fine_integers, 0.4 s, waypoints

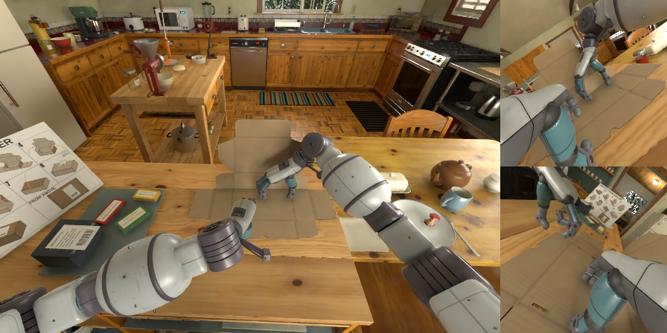R 719 -7 22, 1 1 -100, -14 99 1, 80, tips 22 7 153, 30 108 155, 7 109 155. L 551 80 46, 28 -2 -96, -96 3 -28, 34, tips 23 -21 138, 23 -96 140, 8 -54 93. Base. Head 9 41. Camera 161 13 647, 75 11 -66, 15 -99 0
71870,-749,2247,-2173,31265,182,8039,2152,746,15275,2983,10786,15456,657,10865,15456,55082,8037,4608,-20401,21071,-3129,3388,2321,-2073,13834,2338,-9560,13963,826,-5442,9337,0,0,0,1511,7197

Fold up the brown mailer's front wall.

71684,-881,-58,-2480,31425,261,7798,1678,1161,15335,2977,10802,15456,758,11270,15559,53911,7905,1433,-20562,21292,-2703,3345,2328,-2071,13842,2337,-9561,13958,851,-5464,9364,8,3,3,1511,7197
